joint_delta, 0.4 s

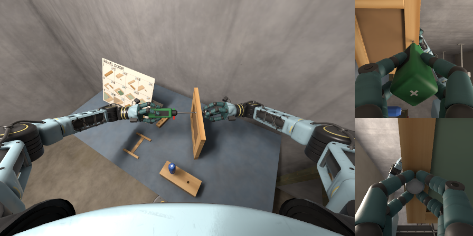R joints 57 45 -90 60 -2 78 -122, 493 -140 239, -6 100 0, 0 0 -100, 1, tips 19 -7 130, 19 11 129, -19 11 129, -19 -8 130. L joints 61 46 -98 72 7 64 -128, 488 89 241, 1 -100 0, 0 0 100, 18, tips 19 17 130, 19 -17 130, -19 -18 130, -19 18 130. Torso joints 830. Base. Head 0 55. Camera 127 0 719, 57 0 -82, 0 -100 0

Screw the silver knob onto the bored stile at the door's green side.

R499500501503500497499499t498505498i503490496m503491496r503510495 L499499501503501497499485t499476489i503538476m503539475r503461474 B500500500 E501500
